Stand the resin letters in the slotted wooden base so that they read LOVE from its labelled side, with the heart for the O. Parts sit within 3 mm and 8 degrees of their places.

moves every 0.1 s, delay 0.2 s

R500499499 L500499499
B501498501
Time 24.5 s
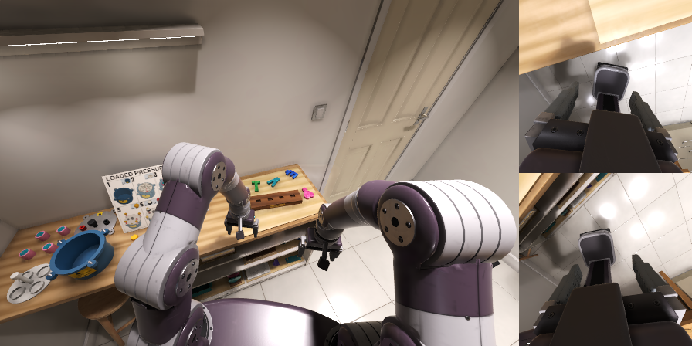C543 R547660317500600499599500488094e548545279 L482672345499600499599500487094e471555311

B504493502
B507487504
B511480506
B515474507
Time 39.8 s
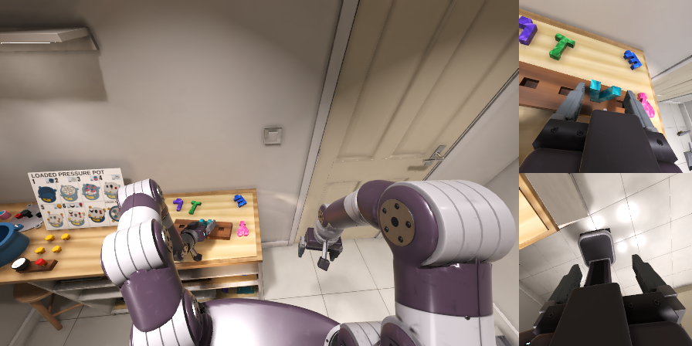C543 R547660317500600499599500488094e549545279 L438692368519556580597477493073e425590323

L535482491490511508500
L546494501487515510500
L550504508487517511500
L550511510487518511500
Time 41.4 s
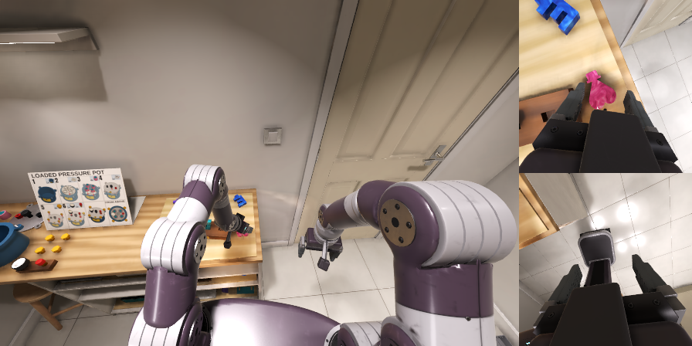C543 R547660317500600499599500488094e548545279 L481703370523589540587500451073e465584332

L499512499
L499514499
L500514500
L500511499
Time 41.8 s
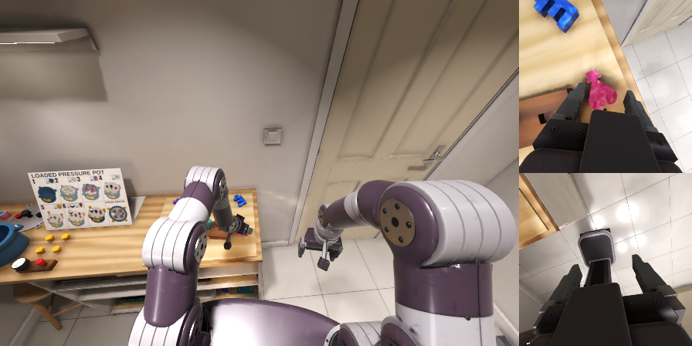C543 R547660317500600499599500488094e548545279 L480706370523589540587500451073e465587332

L500507499
L500504499
hold
hold
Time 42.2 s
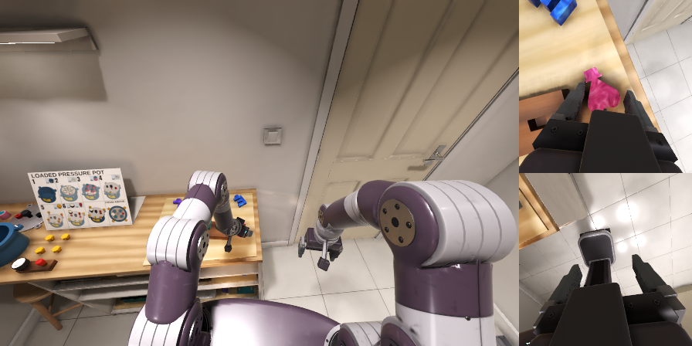C543 R547660317500600499599500488094e548545278 L480711370523589540587500451073e465592334

hold
L500500499499500500460
L500500499499500500460
L500500499500500500460
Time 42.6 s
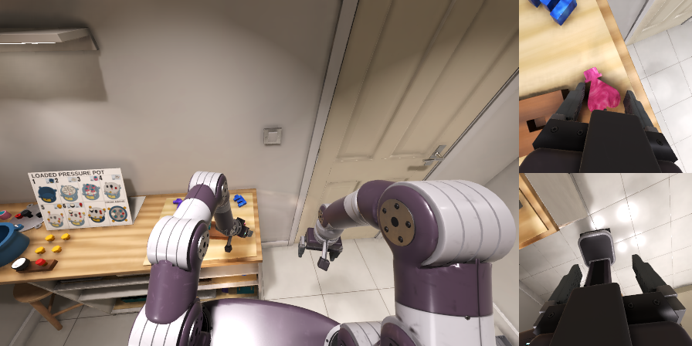C543 R547660317500600499599500488094e548545279 L480711371523588541587500451071e465592334

L500500499500500500490
L500500499500500500490
L500500499500500500490
hold
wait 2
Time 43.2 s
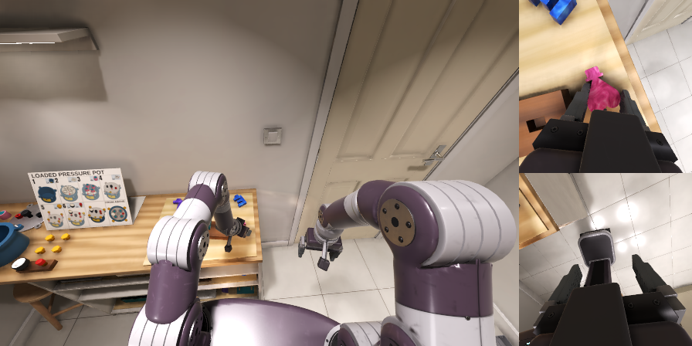C543 R547660317500600499599500488094e548545279 L480712371523589540587500451056e465592334

hold
L499490499
L498477498
L494463496500498499500
L488453494500495498500
L483454493500486493500
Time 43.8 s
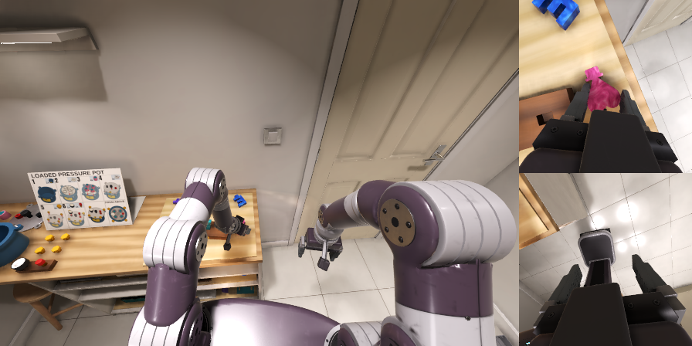C543 R547660317500600499599500488094e548545278 L480705370523589541588500452056e465588332

L479460493500477488500
L479468494500472486500
L481474496500470485500
L482479496501470484500
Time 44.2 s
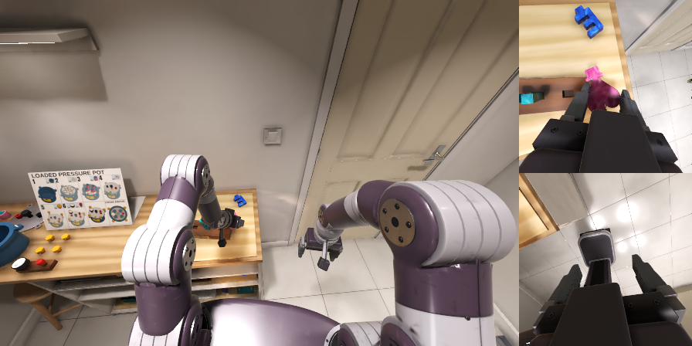C543 R547660317500600499599500488094e549545279 L472686368523585547596488476056e459571325

L482482495501471483500
L482484495502472482500
L482485496502472482500
L482488496502473482500
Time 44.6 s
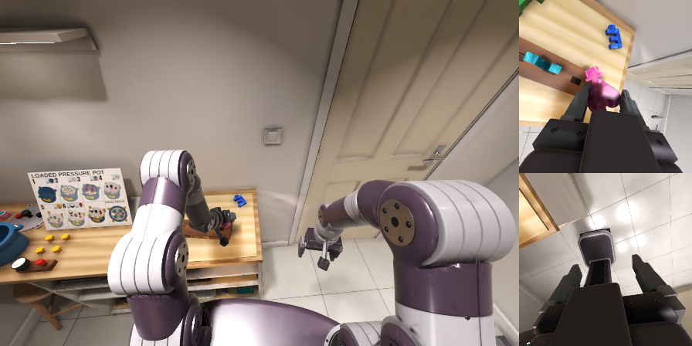C543 R547660317500600499599500488094e548545279 L464677366520580557591463520056e454564320

L482489496503473481500
L483491495503473481500
L482491496503473480500
L482492496504474480500
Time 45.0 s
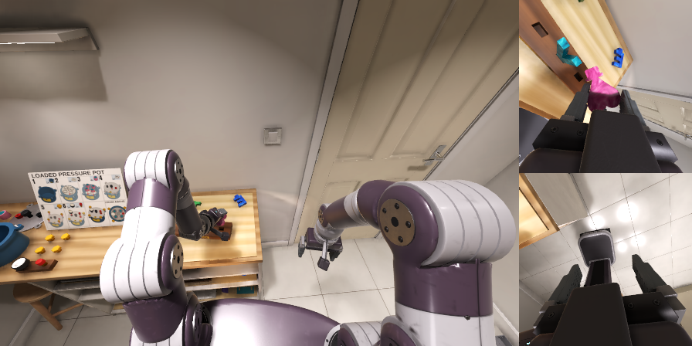C543 R547660317500600499599500488094e549545279 L457673365516574566566442548056e449562317

L482494496505474479500
L481496496506475479500
L481497496506476479500
L480498497507476478500
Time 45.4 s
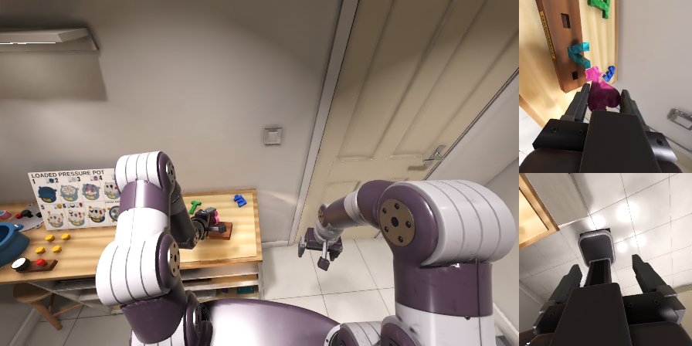C543 R547660317500600499599500488094e549545279 L448670363508565576514424563056e444563316

L480499497507476478500
L480501498508477478500
L479503498509478477500
L477505498510478477500
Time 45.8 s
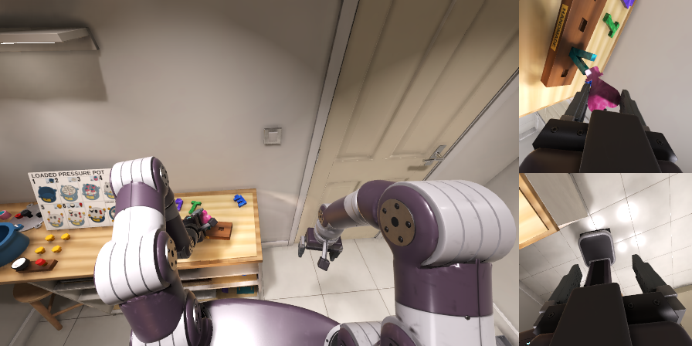C543 R547660317500600499599500488094e549545279 L439669362499555583466422552056e439568318

L476509499510478477500
L473516502510479478500
L471524505509482481500
L474530511506489489500
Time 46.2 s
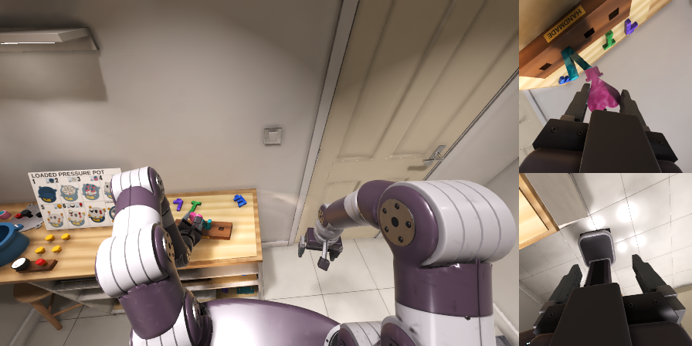C543 R547660317500600499599500488094e549545279 L429673363488545588426436523056e432577321

L481532516502496496500
L490526516500499499500
L498516513
L502507507
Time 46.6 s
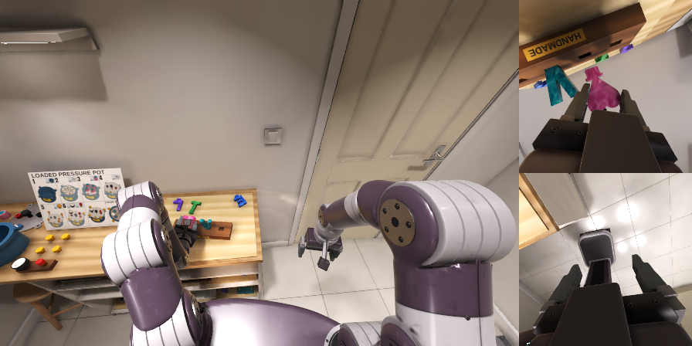C543 R547660317500600499599500488094e549545279 L418686369482541590415447507056e425593324

L502501501
hold
hold
hold
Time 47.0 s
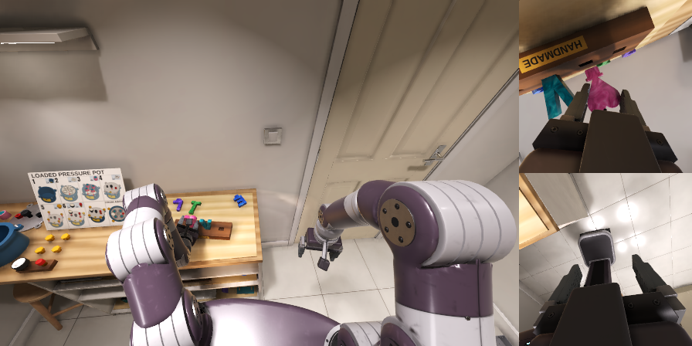C543 R547660317500600499599500488094e549545279 L418690371482541589416447507056e425598326

L502500499
L504502499
L504503499
L503503499501500500500
L502503498
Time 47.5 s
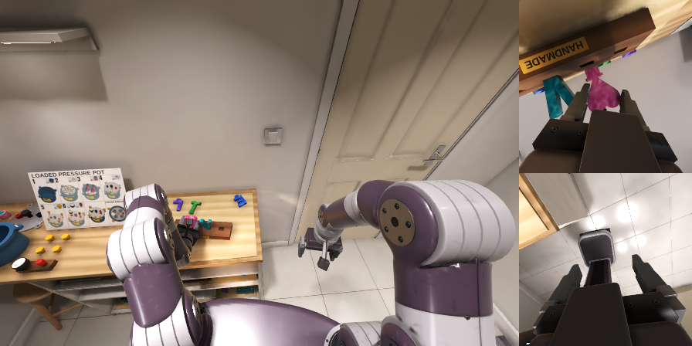C543 R547660317500600499599500488094e549545279 L419690371482541589416447508056e426598327

L501503498
L501504499
L501504499
L501504499
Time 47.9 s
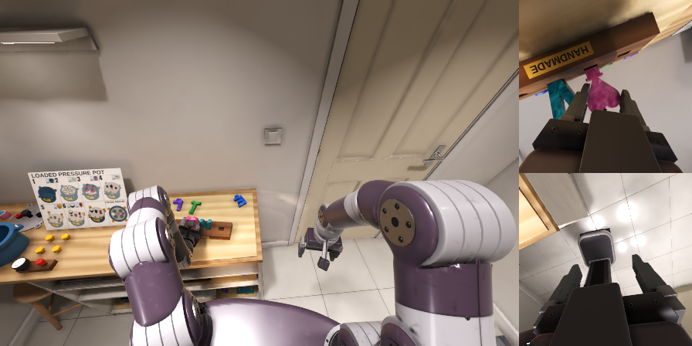C543 R547660317500600499599500488094e549545279 L419692371482541590416447507056e426601327

L500504499
L500503499
L501504499
L501504499
